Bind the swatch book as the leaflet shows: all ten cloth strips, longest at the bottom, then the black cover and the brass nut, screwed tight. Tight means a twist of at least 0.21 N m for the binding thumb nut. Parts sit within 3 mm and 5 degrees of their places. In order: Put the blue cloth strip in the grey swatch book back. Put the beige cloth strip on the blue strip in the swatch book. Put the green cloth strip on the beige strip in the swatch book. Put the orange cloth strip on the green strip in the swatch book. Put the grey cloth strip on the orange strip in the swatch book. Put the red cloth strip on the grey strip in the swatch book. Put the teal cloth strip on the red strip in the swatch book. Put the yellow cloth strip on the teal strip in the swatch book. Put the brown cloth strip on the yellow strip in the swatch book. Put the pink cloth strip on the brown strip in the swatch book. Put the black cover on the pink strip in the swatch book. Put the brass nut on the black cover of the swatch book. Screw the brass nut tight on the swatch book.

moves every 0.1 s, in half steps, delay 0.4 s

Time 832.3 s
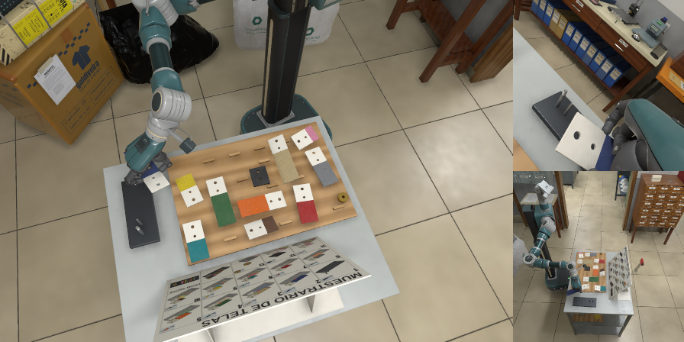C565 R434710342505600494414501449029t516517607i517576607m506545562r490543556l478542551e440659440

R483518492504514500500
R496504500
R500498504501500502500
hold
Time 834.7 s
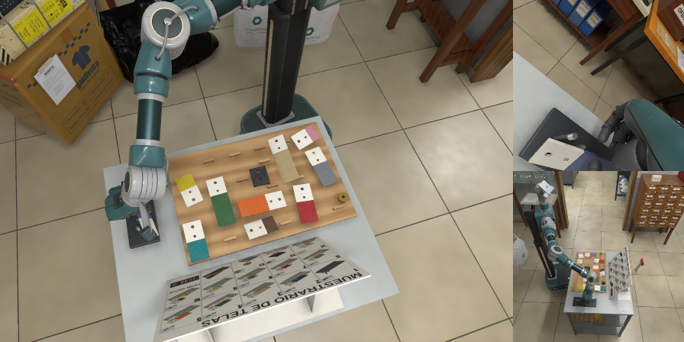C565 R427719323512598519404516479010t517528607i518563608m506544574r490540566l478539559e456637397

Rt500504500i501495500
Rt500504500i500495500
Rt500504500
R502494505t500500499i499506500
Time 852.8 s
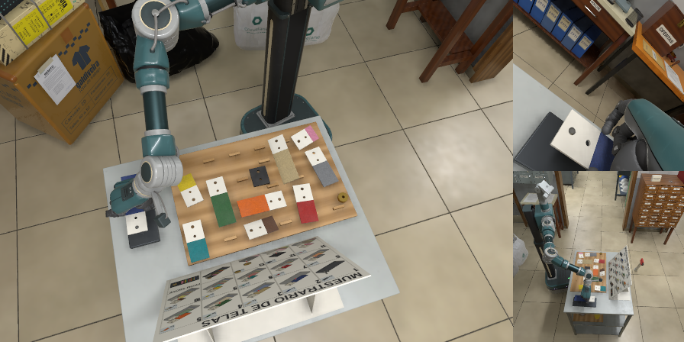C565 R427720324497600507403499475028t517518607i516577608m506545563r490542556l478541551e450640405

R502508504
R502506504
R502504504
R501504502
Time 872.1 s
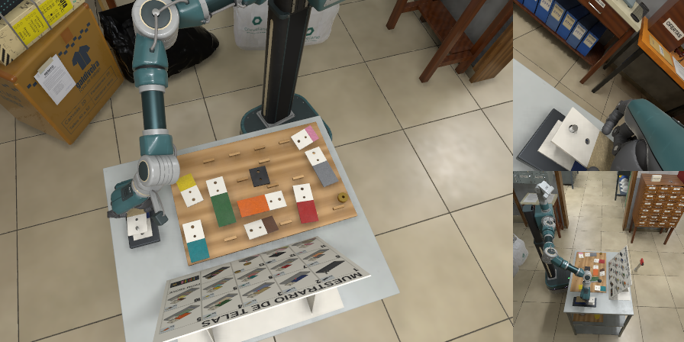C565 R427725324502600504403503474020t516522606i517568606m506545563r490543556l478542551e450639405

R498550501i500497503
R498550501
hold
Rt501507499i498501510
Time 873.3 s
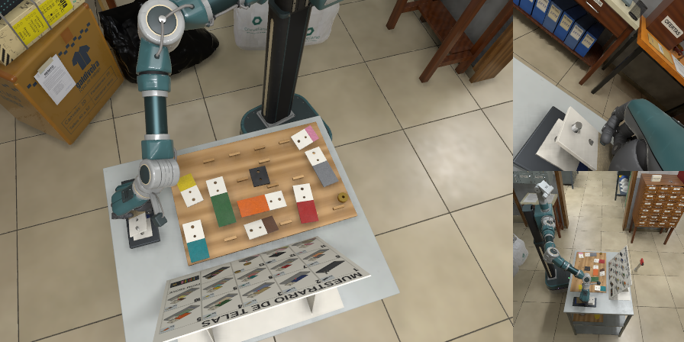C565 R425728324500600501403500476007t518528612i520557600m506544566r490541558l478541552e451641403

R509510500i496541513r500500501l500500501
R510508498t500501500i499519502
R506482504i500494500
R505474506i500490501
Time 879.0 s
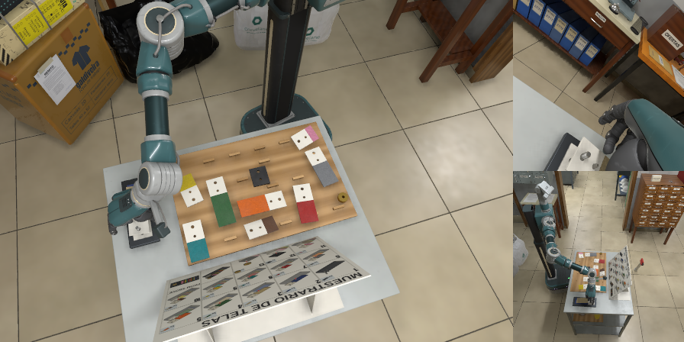C565 R429714313500600500404500473087t515490624i520604625m504581624r488567619l477551601e453641401

hold
hold
hold
hold
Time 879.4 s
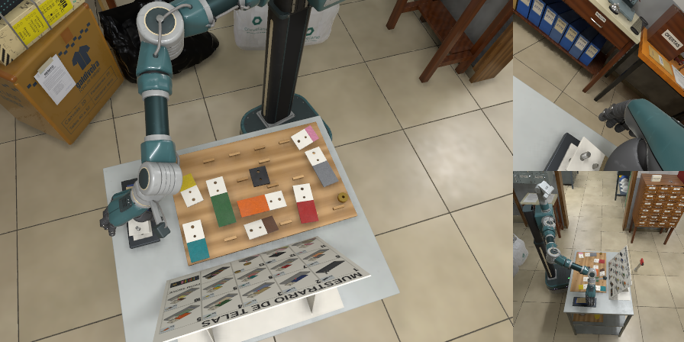C565 R429714313500600500404500473096t515487623i521606624m504606625r488606622l472602604e453641401

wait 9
Rt500511501i500489501m500494500r500495500l500495503
Rt500516501i500484501m500488500r500489500l500491505
Rt500515501i500485501m500487500r500489500l500490505
Rt500513500i500487500m500488500r500489500l500490503
Rt500513500i500487500m500488500r500489500l500490502
Rt500513500i500488500m500488500r500489500l500489500
Rt500511500i500488500m500488500r500489500
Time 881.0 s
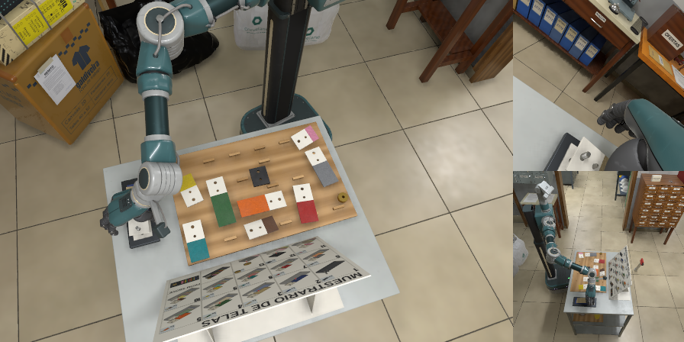C565 R429714313500600500404500473076t515502624i521590625m504595625r488596622l472594607e453641401

Rt500509500i500488500m500488500r500488500l500496498
Rt500509500i500493500m500488500r500488500l500494499
Rt500508500i500495500m500489500r500487500l500489500
Rt500501500m500500499
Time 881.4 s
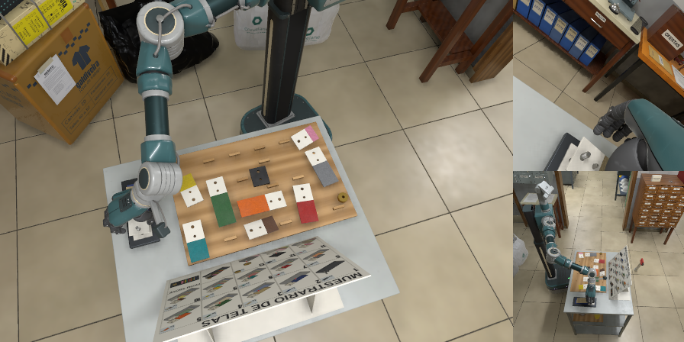C565 R429714313500600500404500473048t515516624i521576625m504582625r488584622l473579611e453641401

Rt501507498i500493499m500499499
Rt500502500i500499500m500497500
Rt500505499i500499499m500497500
Rt500498501i500503501m500500501
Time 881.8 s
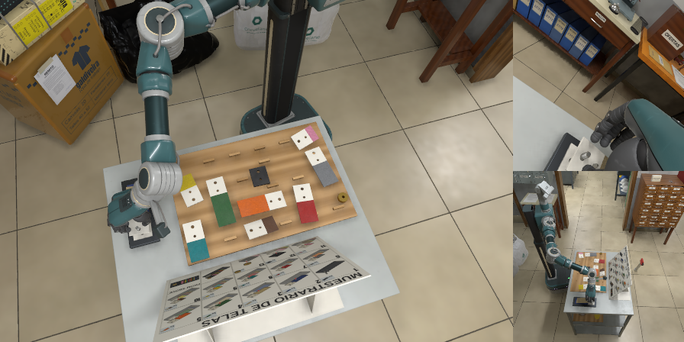C565 R429714313500600500404500473025t515526624i521566625m504567625r488568622l472570609e453641401

Rt500500501i500500501m500501500
R501502502t500506499i500497500m500499500
R503512501t499500500i500501500m500498500
R503520501t500498500i500502500
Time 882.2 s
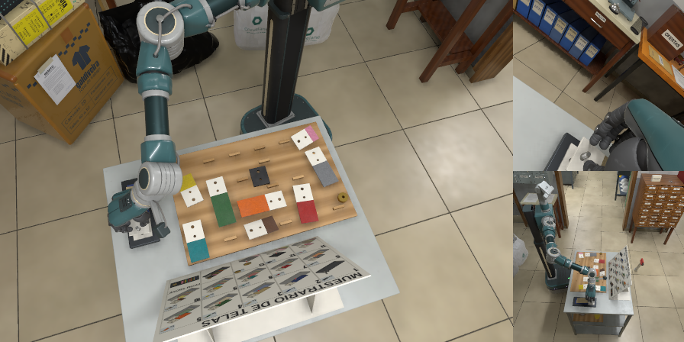C565 R429714313500600500404500473020t515530624i521564625m504566625r488565622l473567609e453641401

R503520501
R501516502
R500514504
R500512504
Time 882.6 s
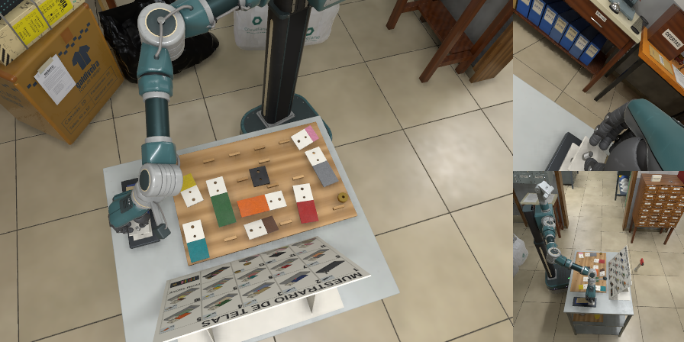C565 R429716313500600500404500473020t515530624i521564625m504565625r488565622l473567609e454641400

R502510504
R503512503
R503514503
R501510502
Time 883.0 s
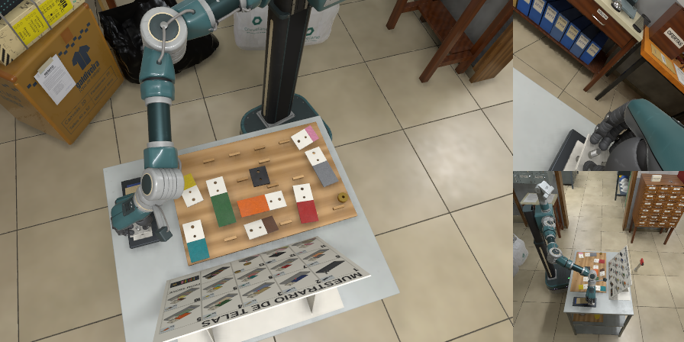C565 R429720313500600500404500473021t515529624i521565626m504565625r488565622l473567609e454642399

hold
R500498504
hold
hold
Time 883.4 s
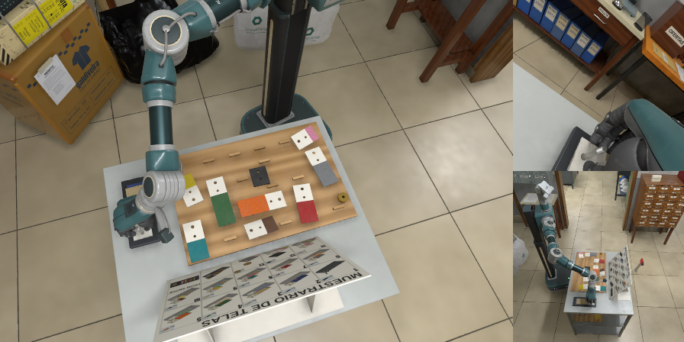C565 R430723313500600500404500473021t515529624i521565626m504565625r488565622l473567609e455643398

hold
R502470504498502501500
R502442504496506502500
R505432506489522505500
R508438507484540507500
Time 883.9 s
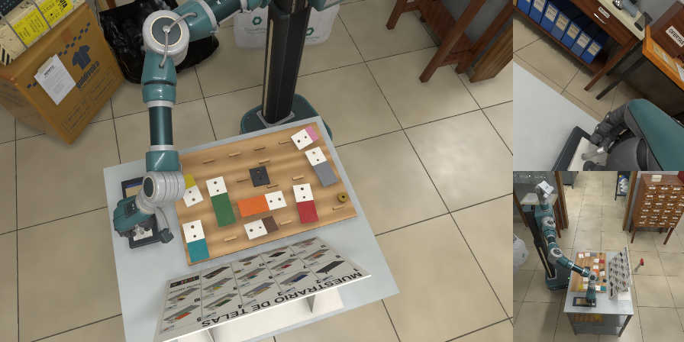C565 R429723313500600500404500473021t515529624i521565626m504565625r488565622l473567609e455643398

R518452511480550509500
R527466516479552507500
R531478521479550503500
R534486522478550501500
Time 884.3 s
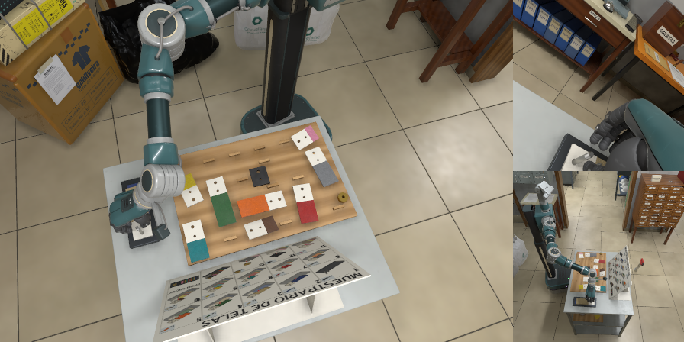C565 R430712313497600495401496485021t515529624i521565626m504565625r488565622l473567609e453641400

R535490524476550500500
R537492523477550497500
R535494524478550495500
R535496524477548493500
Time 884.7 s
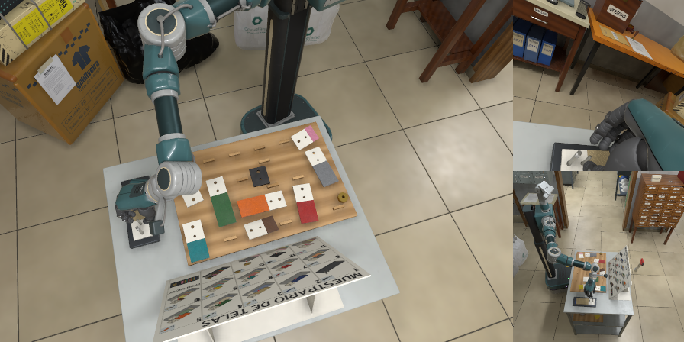C565 R435705316489598482403493524021t515529624i521565626m504565625r488565622l473567609e454641399

R536496526478548490500
R536496526481550487500
R535498524482550484500
R534500522483548481500
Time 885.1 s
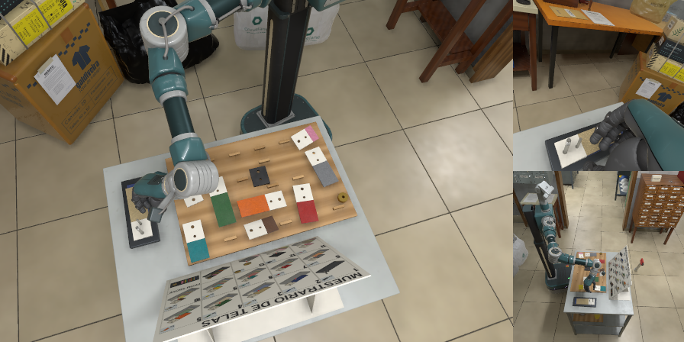C565 R442704320482594471419503559021t515529624i521565626m504565625r488565622l473567609e455641398

R534498522486548480500
R535498524488550479500
R534500522492550477500
R534500522496548476500
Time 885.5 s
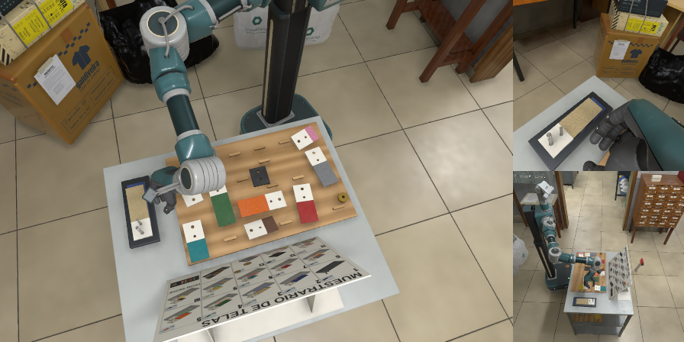C565 R450703324479591465447520582021t515529624i521565626m504565625r488565622l473567609e455641398

R533502520497548475500
R533502520500550476500
R533502520503550477500
R531502521505550478500
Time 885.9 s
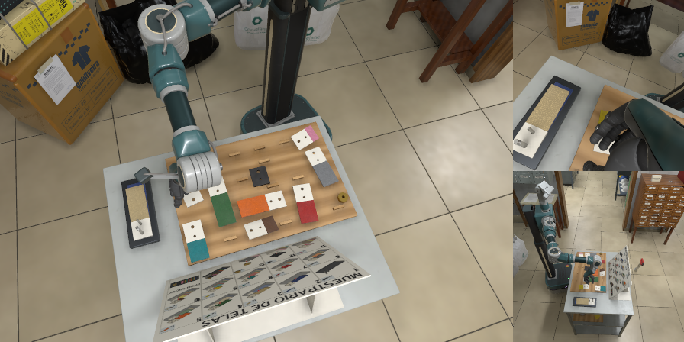C565 R457703329481592465485532594021t515529624i521565626m504565625r488565622l473567609e454641399

R531504521508548479500
R531504521508548479500
R532508518509550481500
R531512519512552483500
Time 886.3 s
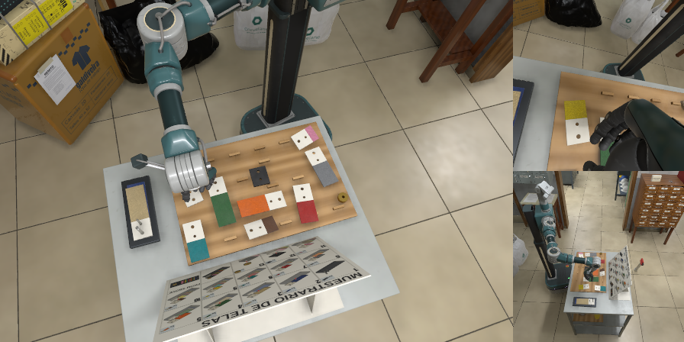C565 R465704333486595473527530592021t515529624i521565626m504565625r488565622l473567609e454640400

R531516519513550485500
R527522516511550486500
R524528513510550489500
R519534513510548493500
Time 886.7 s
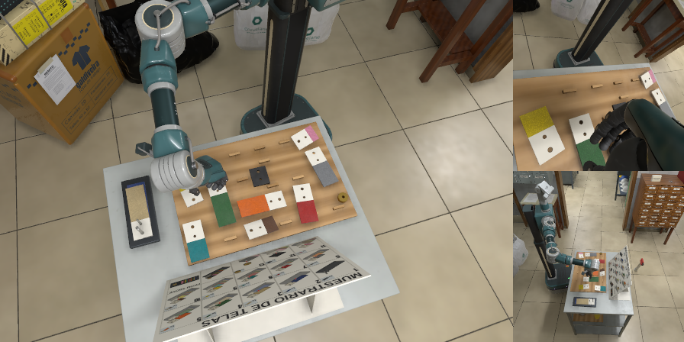C565 R472706337492598484563517576021t515529624i521565626m504565625r488565622l473567609e453640401

R513540509506540495500
R508540507505530496500
R502524505502516499500
R502508504500504500500
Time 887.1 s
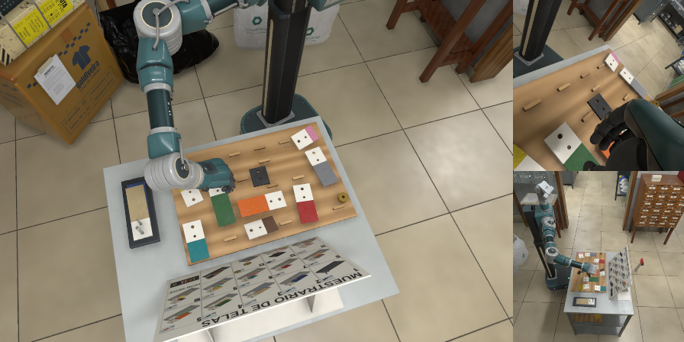C565 R478713340497600497590504544021t515529624i521565626m504565625r488565622l473567609e451639403

hold
hold
hold
Rt500496501i500506501m500497498r500499499
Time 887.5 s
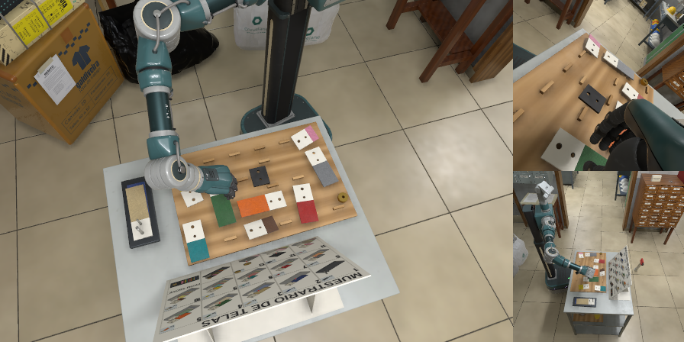C565 R479718341499600500595501530021t515529624i521565626m504565625r488565622l473567609e451639404

Rt499483502i498519502m501485486r501489492l501495498
Rt500470501i496528501m501478467r501479475l505480488
Rt500467498i495532497m501483461r502477457l507471469
Rt501477497m501495470r500487459l505480459
Rt500487497m501501483r501499476l501494466
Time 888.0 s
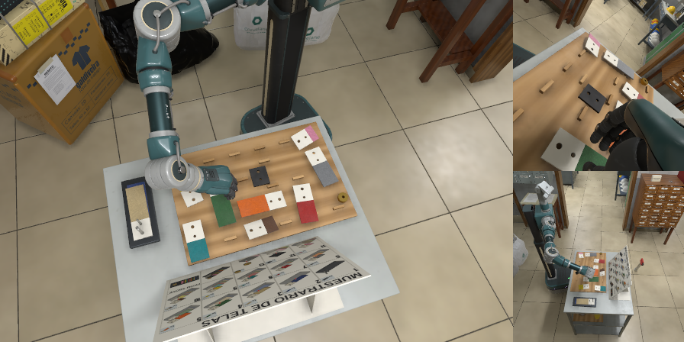C565 R479718341499600500595501531028t515523625i520573627m505558620r488561619l473566609e451639404

Ri499503499r500501490l500501483
Rr501501496l501500496
Rm500500499l500500498
R502500504t500508502i500497501r500500498
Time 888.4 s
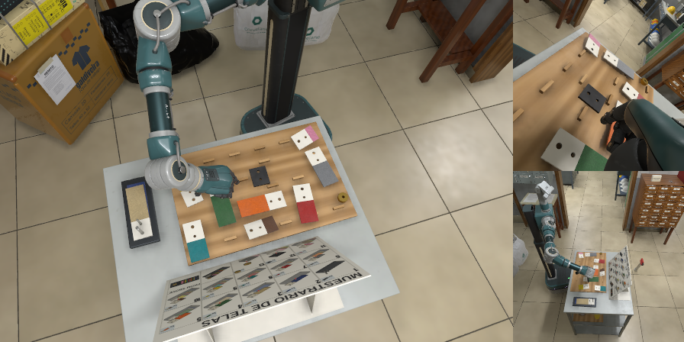C565 R479718341499600500595501531069t515490624i516605624m506543578r490539571l479538566e451639404

R502512504t500514502i500492502l500501499
R502524504t500515500i500489502r500500499
R501528502t500511496i500488499
R499524503t500509490i500490494
R500514504t500504493i500490488
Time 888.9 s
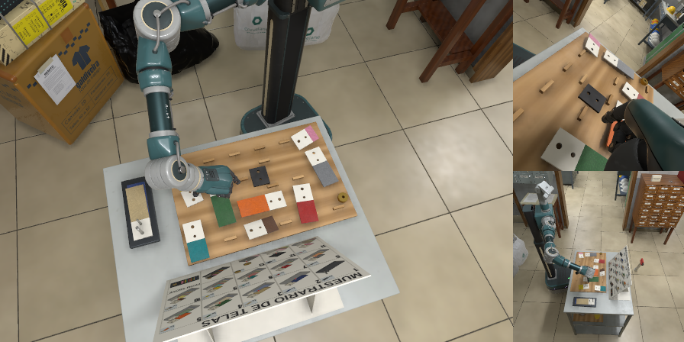C565 R479720341499600500595501531063t515495625i515602625m506543575r490540566l479539560e451639404

R502504504t500502495i500496492
Rt500503494i500497493
Rt500506496i500498501m500500499
R501500502t500502497i500498498m500500499
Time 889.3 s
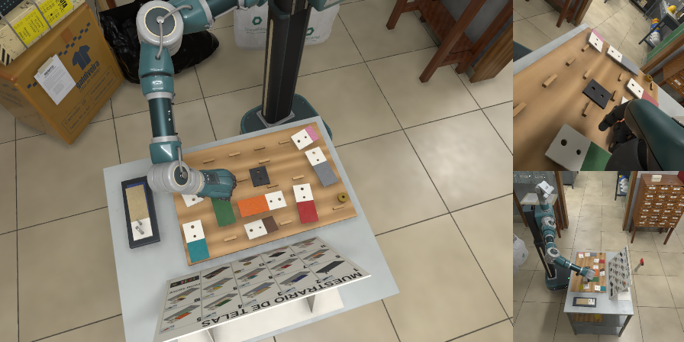C565 R479725341499600500595501531041t515509618i515587622m506543575r490540566l479539560e452641402

R499512503i500499498m500501500
R499526503499500498500t500499499m500500501
R499530503
R500526504
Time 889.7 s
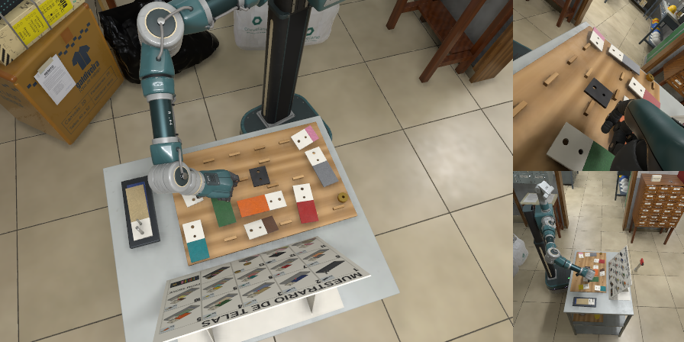C565 R479725341499600499595501531034t515514612i515581615m506543574r490540566l479539560e452641402

R502514504
hold
hold
R499502503t501502497i501498496
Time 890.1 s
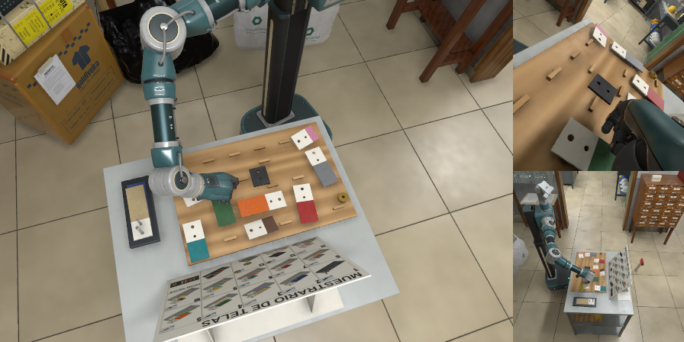C565 R479730341500600499595500531035t515513611i515581612m506543575r490540566l479539560e454644400

R499506503t501504496i501496496
Ri501496497
Rt500505498i500496499
Rt501505499i500497499
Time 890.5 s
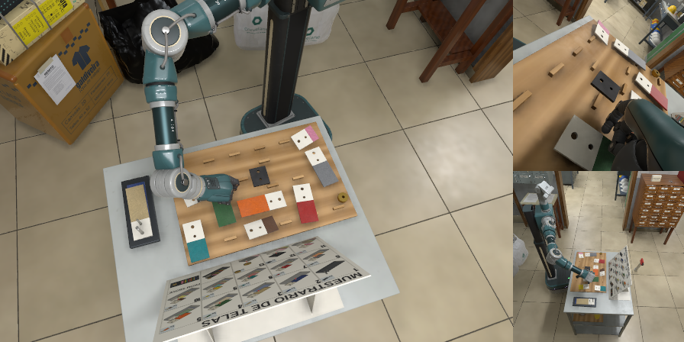C565 R479732341500600499595501531034t515513610i516580611m506543575r490540566l479539560e454644400

Rt500501499i500498499m500500499
R502492504t500503499i500496498m500500498r500500498l500500499
R502484504t500505499i501494498m500500497r500500497l500500497
R501476502m500500497r500500497l501500497
